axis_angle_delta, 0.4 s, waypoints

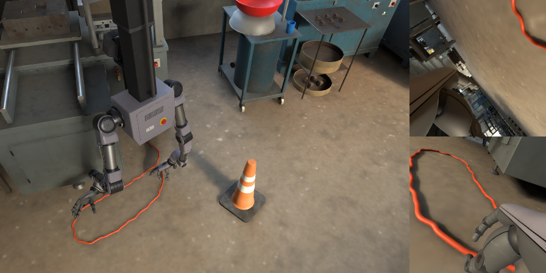R 65 -123 36, -20 19 -96, 68 73 0, 65, tips 19 28 123, 22 67 125, 5 149 106, -20 142 101, -44 122 86. L 33 486 257, -82 55 -15, -57 -80 19, 96, tips 15 12 123, 26 -105 124, 5 -106 125, -16 -106 122, -40 -102 103. Base. Camera -1129 689 2003, 48 -50 -72, -69 -72 4

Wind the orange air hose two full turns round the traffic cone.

right position: -0.2 0.0 -2.5; rotation: -0.73 -0.38 -0.57 0.9; gripper: 6.5; thumb: 0.0 0.0 -0.1; index: 0.0 -0.1 0.0; ring: 0.0 0.0 0.0; little: 0.0 0.1 -0.1
left position: 0.0 0.0 0.0
